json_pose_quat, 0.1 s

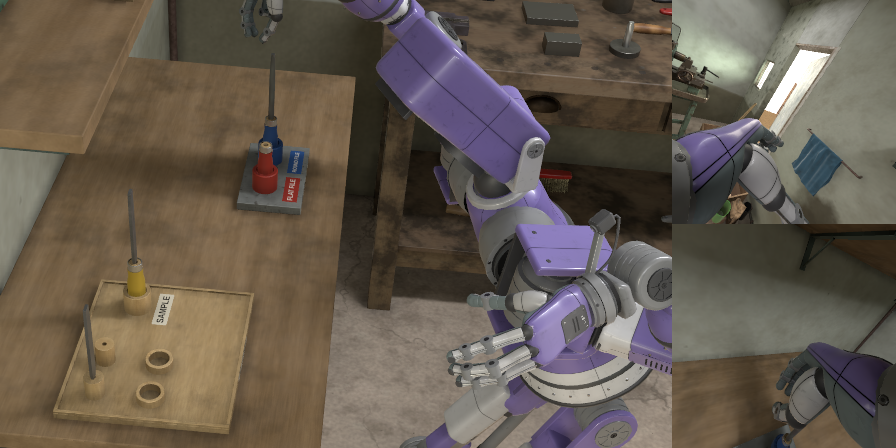R 393 -533 360, 21 16 -96, 61 -79 0, 17, tips 16 32 123, 23 64 125, 6 64 124, -10 40 64. L 249 380 456, 84 -38 -38, -44 -89 -7, 96, tips 15 12 123, 21 -106 124, 4 -106 125, -13 -107 122. Base. Camera 602 1216 1291, -17 -77 -61, -98 17 6
{"right": {"position": [0.393, -0.533, 0.360], "rotation": [0.042, -0.938, -0.320, -0.127], "gripper": 0.017, "thumb": [0.016, 0.032, 0.123], "index": [0.023, 0.064, 0.125], "middle": [0.006, 0.064, 0.124], "ring": [-0.010, 0.040, 0.064]}, "left": {"position": [0.249, 0.380, 0.456], "rotation": [0.097, 0.805, -0.209, 0.546], "gripper": 0.096, "thumb": [0.015, 0.012, 0.123], "index": [0.021, -0.106, 0.124], "middle": [0.004, -0.106, 0.125], "ring": [-0.013, -0.107, 0.122]}, "base": [0.000, 0.000, 0.000]}

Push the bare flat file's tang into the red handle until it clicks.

{"right": {"position": [0.419, -0.487, 0.364], "rotation": [0.061, -0.930, -0.317, -0.176], "gripper": 0.025, "thumb": [0.015, 0.027, 0.124], "index": [0.023, 0.067, 0.126], "middle": [0.006, 0.067, 0.125], "ring": [-0.010, 0.040, 0.067]}, "left": {"position": [0.249, 0.381, 0.456]}}
